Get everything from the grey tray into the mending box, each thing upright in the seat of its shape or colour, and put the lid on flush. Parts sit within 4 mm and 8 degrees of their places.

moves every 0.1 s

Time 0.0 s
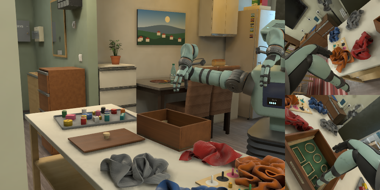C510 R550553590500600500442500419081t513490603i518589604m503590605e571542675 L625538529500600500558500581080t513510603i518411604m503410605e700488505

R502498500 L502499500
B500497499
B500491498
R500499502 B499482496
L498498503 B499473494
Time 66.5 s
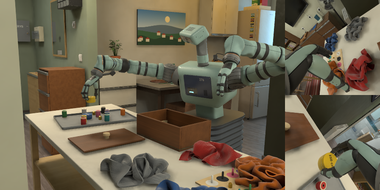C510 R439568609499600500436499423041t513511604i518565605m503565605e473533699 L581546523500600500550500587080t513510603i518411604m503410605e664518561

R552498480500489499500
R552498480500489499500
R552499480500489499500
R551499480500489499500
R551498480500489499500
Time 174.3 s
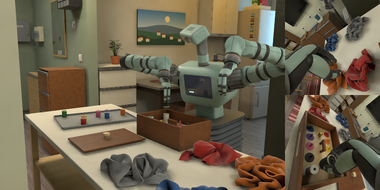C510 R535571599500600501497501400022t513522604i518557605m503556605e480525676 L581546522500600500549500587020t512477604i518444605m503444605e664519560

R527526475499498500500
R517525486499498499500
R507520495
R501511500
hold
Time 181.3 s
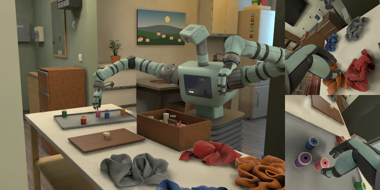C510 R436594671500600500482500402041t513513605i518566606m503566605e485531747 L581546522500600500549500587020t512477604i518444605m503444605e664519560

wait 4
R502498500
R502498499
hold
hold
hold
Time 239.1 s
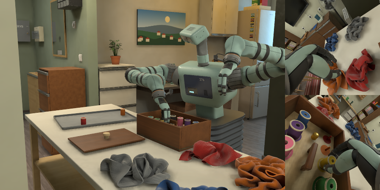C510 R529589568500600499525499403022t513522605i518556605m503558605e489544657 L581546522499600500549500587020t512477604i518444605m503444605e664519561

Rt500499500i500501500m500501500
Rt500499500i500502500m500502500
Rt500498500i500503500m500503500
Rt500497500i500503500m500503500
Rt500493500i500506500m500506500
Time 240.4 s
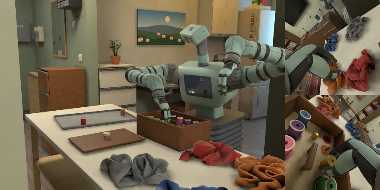C510 R529589568500600499525499403037t513514605i518564606m503565605e489544657 L581546522499600500549500587020t512477604i518444605m503444605e664519561

R498480503
R489472510500501500500
R479468518500502500500t500498500i500502500m500501500
R470474527500503500500m500502500
R463483533500503500500
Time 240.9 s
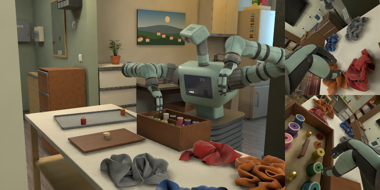C510 R518576577500600499521499402040t513513605i518566606m503566605e484537666 L581546522499600500549500587020t512477604i518444605m503444605e664519561

R461489537500503500500e479493539
R462493539501504500500
R464496541501504500500
R465497542501504500500
R467498544501504499500
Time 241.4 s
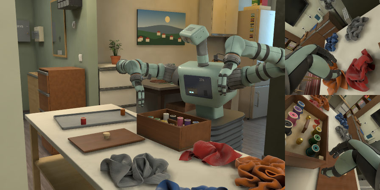C510 R498573599500600499514499401041t513513605i518566606m503567605e474534690 L581546522499600500549500587020t512477604i518444605m503444605e664519560

R468499546501504500500
R471499547501505500500
R473499548501505500500
R475500549501504500500
R478499550501504500500
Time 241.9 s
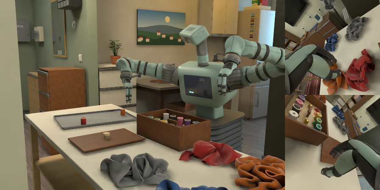C510 R483573625500600499506499400041t513513605i518566606m503567605e474533719 L581546522499600500549500587020t512477604i518444605m503444605e664519560

R480500551501504500500
R483501552501504500500
R485502553501504499500
R487503553501504499500
R490506553501504500500
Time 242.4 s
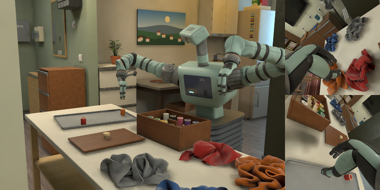C510 R475575653500600499498499400041t513513605i518566606m503567605e486526746 L581546522499600500549500587020t512477604i518444605m503444605e664519560

R493509553501504500500
R495514552501504500500
R496518550501504500500
R497525543501503500500e524493517
R499530533501502499500
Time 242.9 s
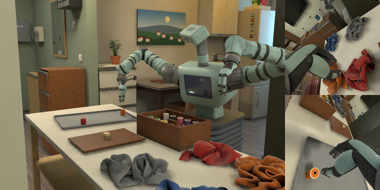C510 R473586679500600499491499400041t513513605i518566606m503567605e505517762 L581546522499600500549500587020t512477604i518444605m503444605e663519560

R500527520
R500520510501501500500
R501510504
hold
hold
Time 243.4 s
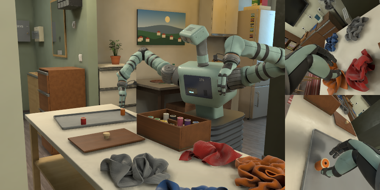C510 R473594683500600500490500401041t513513605i518566606m503567605e506517763 L581546522500600500549500587020t512477604i518444605m503444605e663520560

hold
hold
R500499500
R500502500
R501506499
R501509499
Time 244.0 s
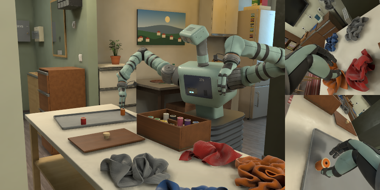C510 R473595682500600500490500400041t513513605i518566606m503567605e505518762 L581546522500600500549500587020t512477604i518444605m503444605e663520560

R500512500499500501500
R500512501t500506500i500495500m500495500
R501509501500500500500
R501505501t500506500i500494500m500495500
Rt500506500i500494500m500495500
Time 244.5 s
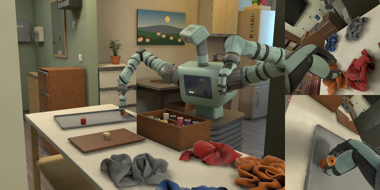C510 R473601682500600500490500400031t513518605i518561606m503562605e502519761 L581546522500600500549500587020t512477604i518444605m503444605e663520560

Rt500506499i500494500m500495500
Rt500506499i500494500m500495500
Rt500501500i500499500m500495500
Rt500502499i500497499m500499499
Rt501508498i500494498m500499499
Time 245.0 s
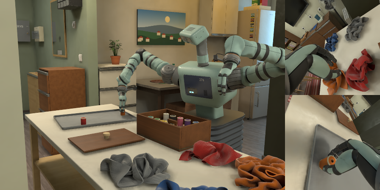C510 R473601682500600500490500400024t513520605i518557606m503557606e502519761 L581546522500600500549500587020t512477604i518444605m503444605e663520560

Rt501514497i500491498m501498499
Rt501513497
R501499500t501513497m500496499
Ri499491498
R501499500i499491497
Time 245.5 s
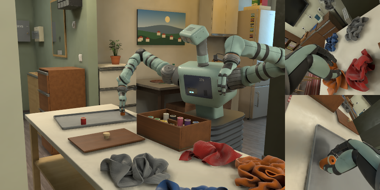C510 R473602682500600500490500401021t513522605i519556606m503557605e502519761 L581546522500600500549500587020t512477604i518444605m503444605e663520560

hold
Rt501513496i499491497
R501497501t501514496
R501490500m501496498
R501480498
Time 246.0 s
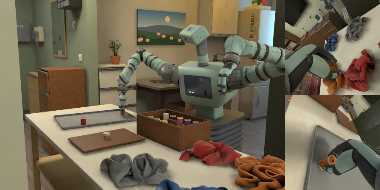C510 R473600682500600500490500400021t513522604i518556605m503557605e503519761 L581546522500600500549500587020t512477604i518444605m503444605e663520560

R500469493500499500500
R500461487
R501459477500499500500
R502461468500498500500
R503467461499497500500
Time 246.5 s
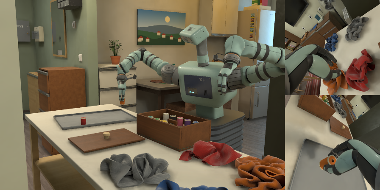C510 R473581671500600500492500400021t513522604i518556605m504557605e501518759 L581546522500600500549500587020t512477604i518444605m503444605e663520560

R504472456499497500500
R506477454499497500500
R508481452499497500500
R511485451499496500500e467516455
R513488451499496500500e472512453
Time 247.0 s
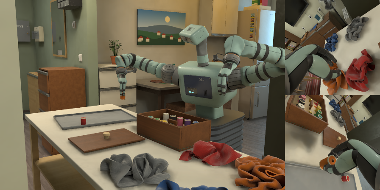C510 R476569645500600500499500400021t513522604i518556605m504557605e483527741 L581546522500600500549500587020t512477604i518444605m503444605e663519560

R515490452499497501500e477510451
R516493452499497501500e482508449
R518495452499496500500
R521496453499496500500
R523498454499496500500
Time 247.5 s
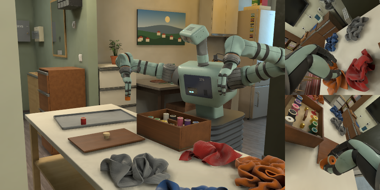C510 R485566618500600500506500400021t512522604i518556605m504557605e473531713 L581546522500600500549500587020t512477604i518444605m503444605e664519560

R525498455499496500500t502514496m500496499
R527499457499496501500
R529500458499497501500
R530499459499497500500
R532500460499496500500
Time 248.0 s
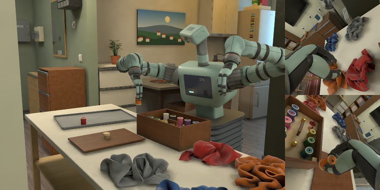C510 R500565593500600500513500401021t513523604i518556605m504557605e476532686 L581546522500600500549500587020t512477604i518444605m503444605e664519561

R534501462499496500500
R535501463498496500500
R536503465498496500500
R537506467499497500500
R538509468499497500500
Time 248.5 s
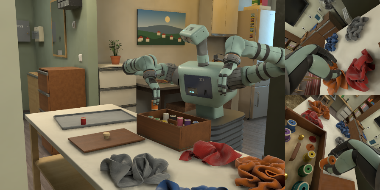C510 R519567571501600500520500402021t513523604i518556605m504557605e487533662 L581546522500600500549500587020t512477604i518444605m503444605e664519561

R538514470499497500500
R534521475498497501500e525510472
R528526482498497501500
R517524490
R506519497
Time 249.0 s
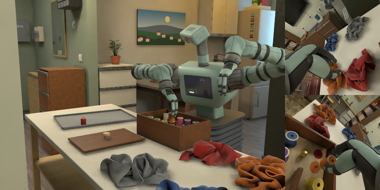C510 R536579558500600500524500403021t513523604i518556605m504557605e499538648 L581546522499600500549500587020t512477604i518444605m503444605e664519560

R501510500
hold
hold
hold
hold
hold
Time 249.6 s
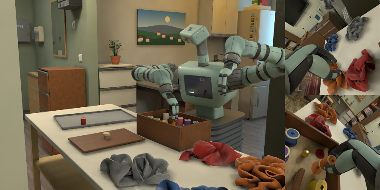C510 R536582558500600499525499403021t513523604i518556605m504557605e499540648 L581546522499600500549500587020t512477604i518444605m503444605e664519560

R499498503
hold
hold
hold
R499500502500500499500
R499502503
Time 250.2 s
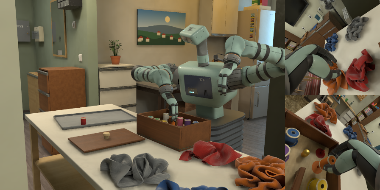C510 R536582558501600499525499403021t513523604i518556605m504557605e499540648 L581546522499600500549500587020t512477604i518444605m503444605e664519560

R500503503
R500505502
R500507501
R500509501
R500509502
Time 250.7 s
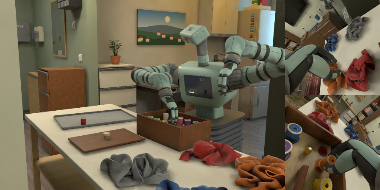C510 R536587558501600499525499403021t513523604i518556605m504557605e498543648 L581546522499600500549500587020t512477604i518444605m503444605e664519560

R500508502
R501506502
R501504502
hold
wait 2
Rt501507499i500495499m500498500
